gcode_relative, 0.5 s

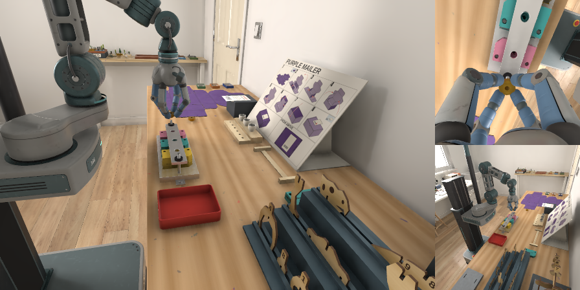R 397 142 906, 0 1 -100, -87 49 0, 23, tips 0 -21 157, 21 0 157, 0 20 157, -21 0 157. Base. Camera 357 -639 1186, 23 86 -46, 97 -23 5

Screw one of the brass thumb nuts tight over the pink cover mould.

G91 G1 X0.3 Y0.3 Z-2.3 A-0.2 B-0.2 C-0.1 S7.8
M100 (thumb) 0.0 -2.7 1.6
M100 (index) 3.9 0.0 2.0
M100 (middle) 0.0 4.8 2.9
M100 (ring) -4.8 0.0 2.8
